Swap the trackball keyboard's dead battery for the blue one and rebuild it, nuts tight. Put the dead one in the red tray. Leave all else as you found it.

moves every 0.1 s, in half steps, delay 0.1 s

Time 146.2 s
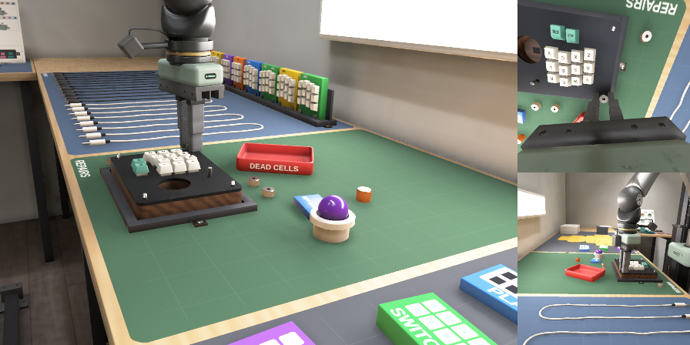C519 R479551419500600500422500562015e453433355

R500498500500386500500
R500498500500384500500
R500498500500384500500e538514479
R500498500498384501500
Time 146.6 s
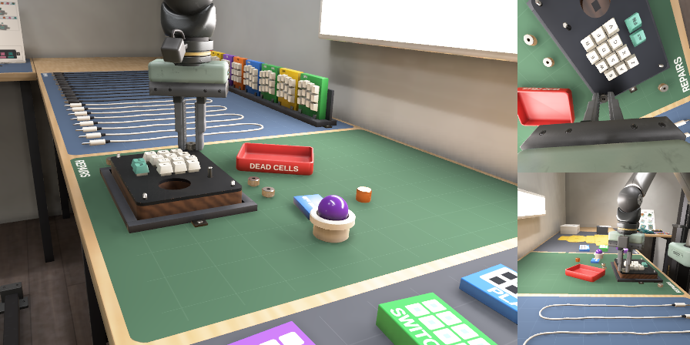C519 R478551419500600500402500478015e460435350

R500498500500384500500
R500498500500384500500
R501498502500384500500e538520479
R501498502500384500500
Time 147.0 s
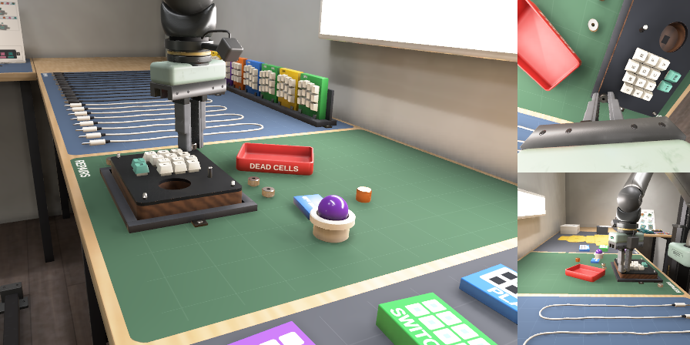C519 R478551419500600500457500410015e468439346

R501498502500384500500
R501496502500384500500
R501496502500384500500e537526480
R501496502500384500500
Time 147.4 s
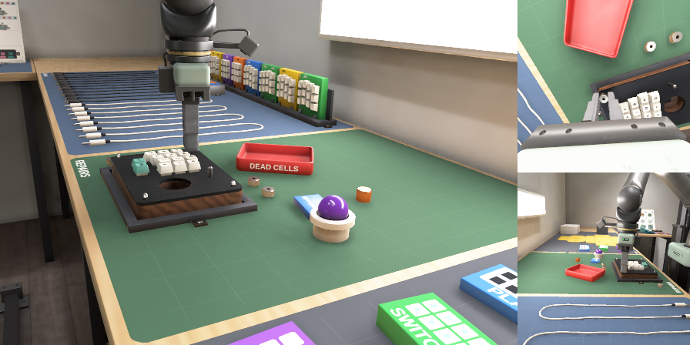C519 R478551419500600500544500410015e476445342

R501496502500392500500
R501496502500434500500
hold
R501498502502498499500
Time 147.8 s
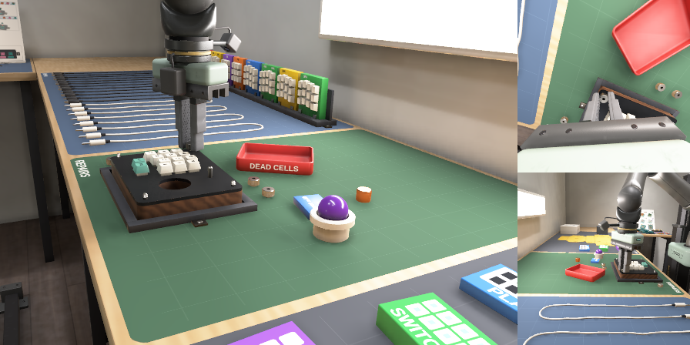C519 R478551419500600500583500444015e480448340

hold
hold
R500500500500500500500
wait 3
R501498502500552500510
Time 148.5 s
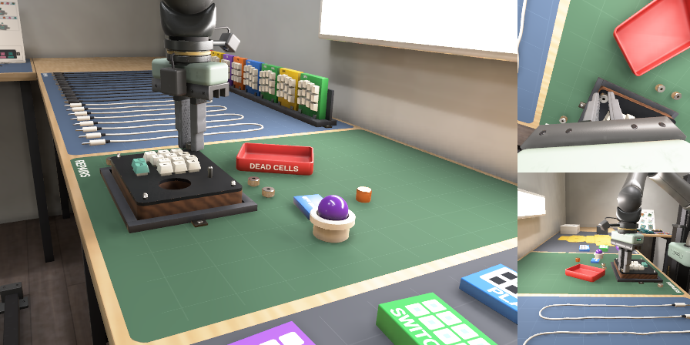C519 R478551419500600500583500444015e480448340

R501498502500602500509
R501498502500616500500
R500500500500616500500e469476518
R498500501500616500500
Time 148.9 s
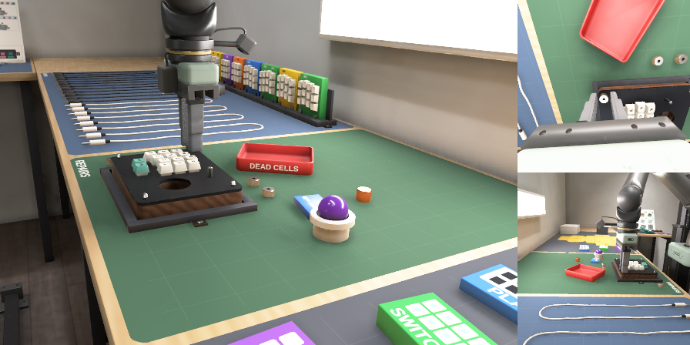C519 R479551419500600500525500403024e473442343

R500500500500616500500
R500500500500616500500
R499500498500616500500e468482516
R500498500500616500500
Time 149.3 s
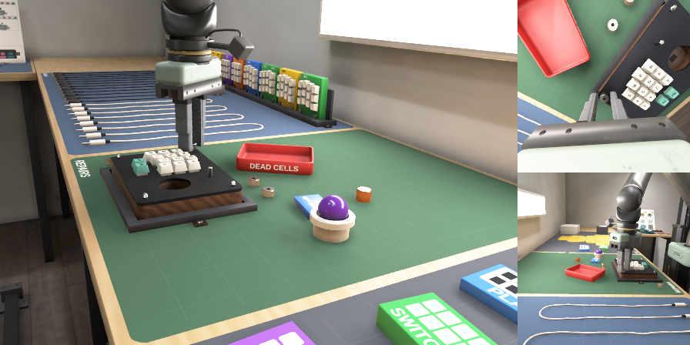C519 R479551419500600500440500420024e465437348

R500500500500616500500
R498500501500616500500
R499500498500616500500
R500500500500616500500e469490518
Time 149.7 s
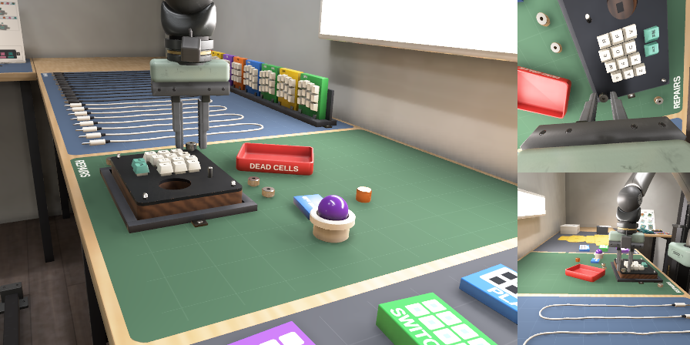C519 R478550419500600500400500497024e457434352

R500500500500616500500
R502500499500616500500
R500500500500616500500
R500500500500616500500
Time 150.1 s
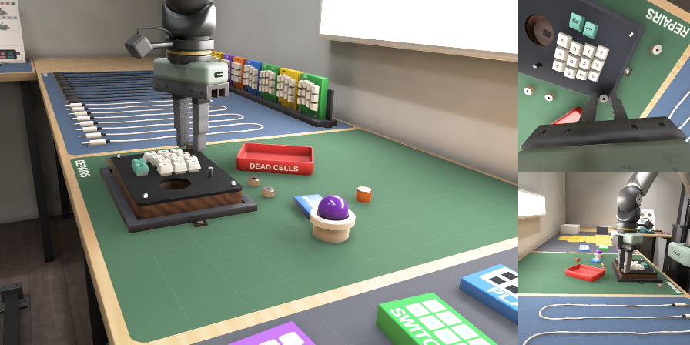C519 R479550419500600500436500577024e449433357

R500500500500614500500e470496517
R499500498500614500500
R499502498500616500500
R498500501500616500500
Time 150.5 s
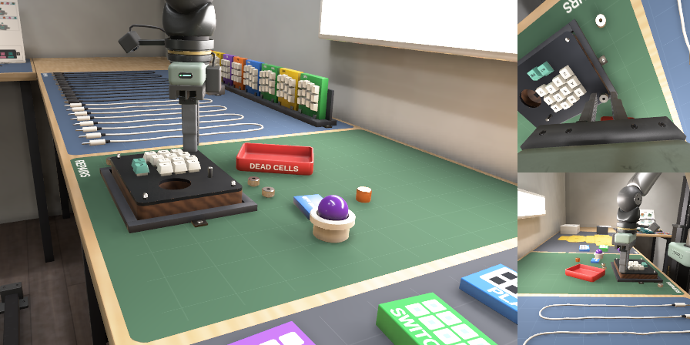C519 R479550419500600500520500598024e442432361

R500500500500616500500e470502519
R500500500500616500500
R499502498500616500500
R500502500499616498500
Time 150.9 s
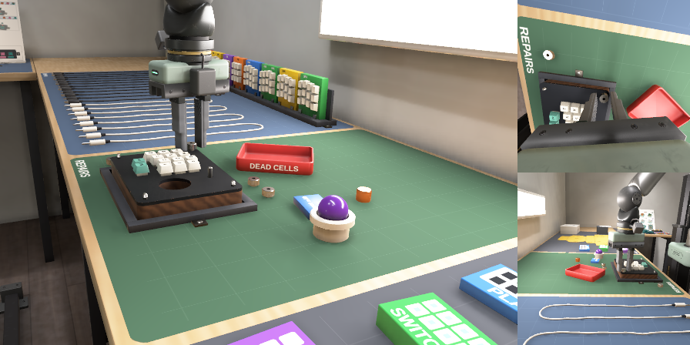C519 R478550419500600500589500545024e434433366

R500500500499608498500e471508518
R500498500500566500500
hold
hold
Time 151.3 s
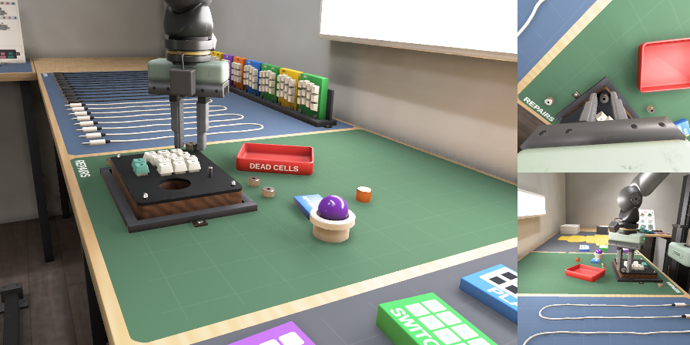C519 R479550419500600500599500484024e430434368

hold
R500502500500450500476
R500500500500400500500
R500498500500384500500
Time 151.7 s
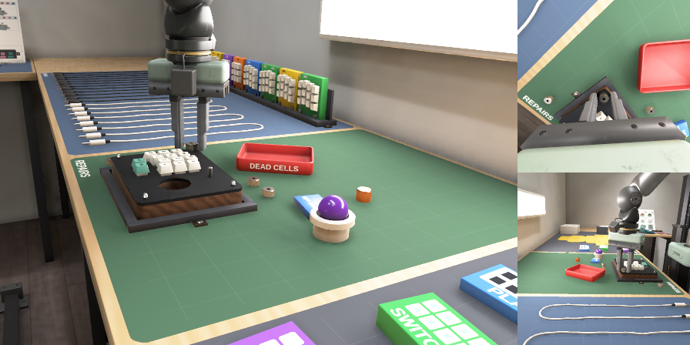C519 R479551419500600500599500511016e433433367

R500498500500384500500
R500498500500384500500
R500498500500384500500e539496476
R500498500500384500500
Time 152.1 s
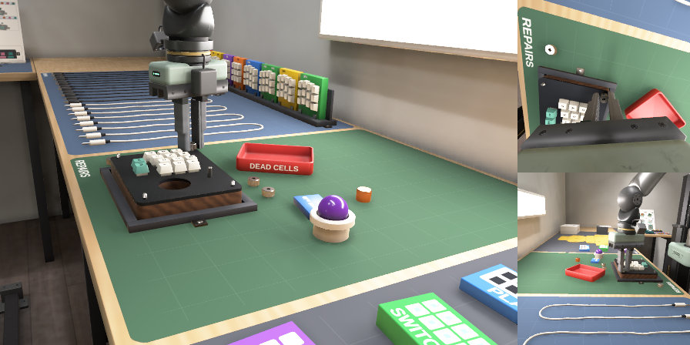C519 R479551419501600500554500584015e441432362

R500498500500384500500
R498498501498384501500
R500498500498384501500
R500498500498384501500
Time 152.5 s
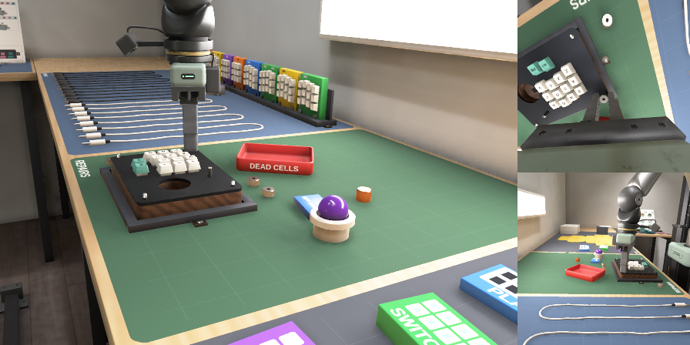C519 R479551419500600500467500594015e448432358

R500498500500384500500e539506476
R500498500500384500500
R500498500500384500500
R500498500500386500500
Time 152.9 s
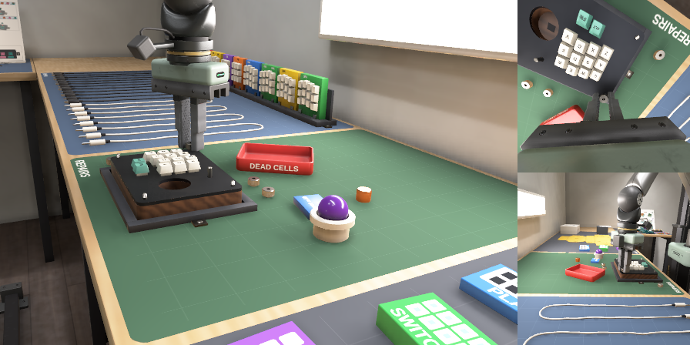C519 R478551419500600500406500533015e456434353

R500498500500384500500
R500498500500384500500e538514479
R500498500499384498500
R500498500499384498500
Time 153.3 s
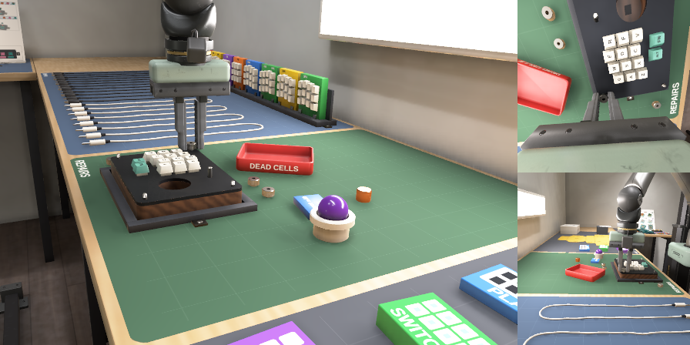C519 R479551419500600500415500447015e464437348

R500498500500384500500
R501498502500384500500e540522478
R501498502500384500500
R501498502500386500500
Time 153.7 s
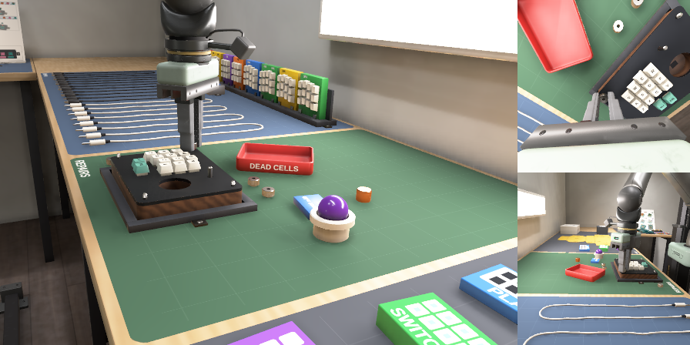C519 R478551419500600500489500401015e472441344

R501496502499384498500
R501496502500384500500e535528481
R501496502500392500500
R501496502500434500500
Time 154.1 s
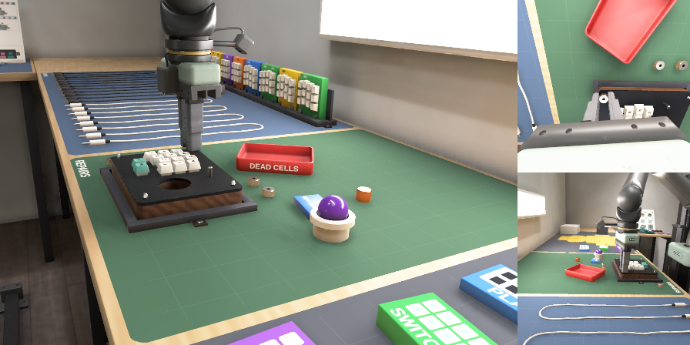C519 R478551419500600500570500429015e479447340

R501498502500478500500
hold
hold
R500500500500500500500
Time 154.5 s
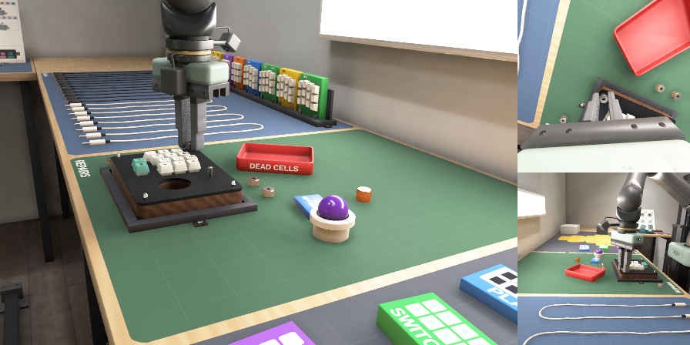C519 R478551419500600500583500444015e480448340

hold
hold
hold
R501498502500552500510
R501498502500602500509
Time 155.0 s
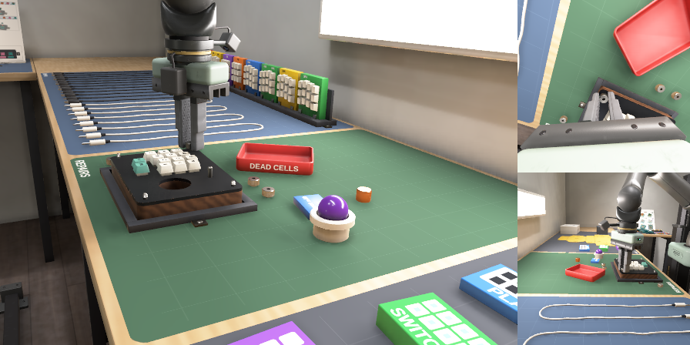C519 R479551419500600500573500432026e479447340

R498498501500616500500
R500500500500618500500e469476518
R500500500500618500500
R500500500500616500500
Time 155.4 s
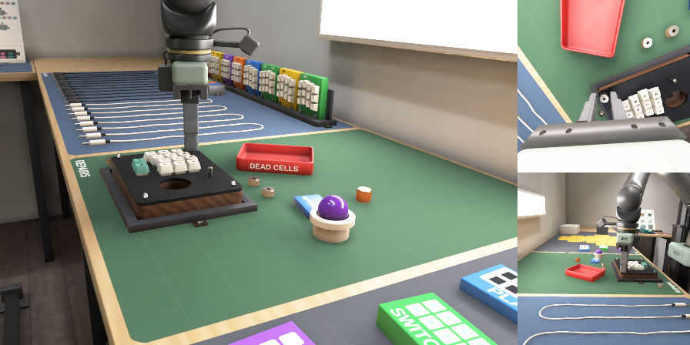C519 R479550419500600500492500400024e471441344

R498500501500616500500
R499500498500616500500e467482518
R500500500500616500500
R500500500500616500500
